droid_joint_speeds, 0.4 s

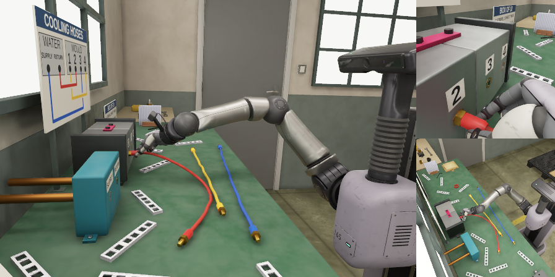R joints 148 28 22 80 86 53 -39, 657 -307 925, 73 7 -68, 11 -99 1, 3, tips 12 27 104, 13 48 105, 6 38 52, -9 37 47. Torso joints 502. Base. Camera 565 587 1184, -14 -96 -23, -99 14 4

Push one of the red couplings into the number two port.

[0.12, 0.04, -0.04, 0.16, -0.05, 0.02, 0.07, 1.00, 0.000, 0.000, 0.000, 0.000, -0.003, -0.001, 0.000, 0.000, 0.000, 0.000, 0.000, 0.000, 0.000, 0.001, 0.000, 0.003]
